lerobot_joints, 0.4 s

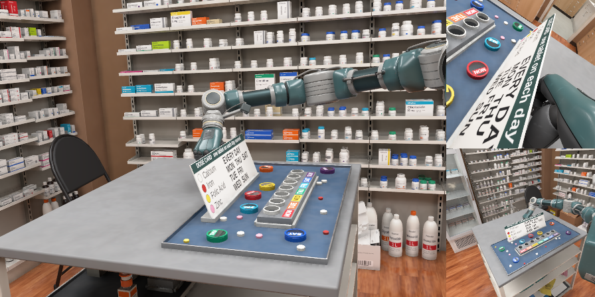R joints 74 51 -75 49 119 -80 -70, 607 -341 42, -14 6 -99, 42 91 0, 1, tips 18 34 107, 19 56 108, 6 44 67, -10 41 60, -21 41 54. Torso joints 705. Base. Camera 701 883 379, -9 -97 -21, -99 10 -5
{"j1.pos": 74.0, "j2.pos": 50.6, "j3.pos": -75.4, "j4.pos": 48.7, "j5.pos": 118.6, "j6.pos": -79.5, "j7.pos": -70.4, "grip.pos": 1, "thumb_x.pos": 18.3, "thumb_y.pos": 33.7, "thumb_z.pos": 106.6, "index_x.pos": 18.6, "index_y.pos": 55.7, "index_z.pos": 107.9, "middle_x.pos": 6.0, "middle_y.pos": 44.1, "middle_z.pos": 67.4, "ring_x.pos": -9.6, "ring_y.pos": 40.8, "ring_z.pos": 60.3, "little_x.pos": -21.4, "little_y.pos": 40.6, "little_z.pos": 54.3, "t1.pos": 705.3, "forward.pos": 0.0, "left.pos": 0.0, "turn_left.pos": 0.0}

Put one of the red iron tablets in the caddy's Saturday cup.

{"j1.pos": 82.1, "j2.pos": 53.4, "j3.pos": -76.3, "j4.pos": 52.4, "j5.pos": 116.5, "j6.pos": -81.2, "j7.pos": -67.3, "grip.pos": 0, "thumb_x.pos": 18.3, "thumb_y.pos": 35.6, "thumb_z.pos": 105.4, "index_x.pos": 18.8, "index_y.pos": 52.7, "index_z.pos": 106.1, "middle_x.pos": 6.0, "middle_y.pos": 44.3, "middle_z.pos": 67.6, "ring_x.pos": -9.7, "ring_y.pos": 41.0, "ring_z.pos": 60.2, "little_x.pos": -20.9, "little_y.pos": 40.4, "little_z.pos": 53.8, "t1.pos": 704.6, "forward.pos": 0.0, "left.pos": 0.0, "turn_left.pos": 0.0}
